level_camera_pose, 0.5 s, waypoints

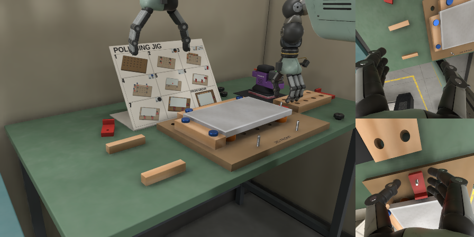R 409 328 1104, 2 100 -1, 46 -2 -89, 58, tips 0 -40 145, 23 36 146, 0 36 146, -23 35 146. L -44 103 777, 1 100 0, 96 -1 28, 119, tips 0 69 145, 23 -68 147, 0 -68 147, -23 -68 147. Base. Camera 405, 0 36 93, 100 0 0
R602582526502600499546498411058t500500500i500500500m500500500r500500500 L489526444501600500596499528119t500500500i500500500m500500500r500500500 B500500500

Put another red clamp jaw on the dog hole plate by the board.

R631581552501600499488499401056t500502500 L490525445501600499596500528119
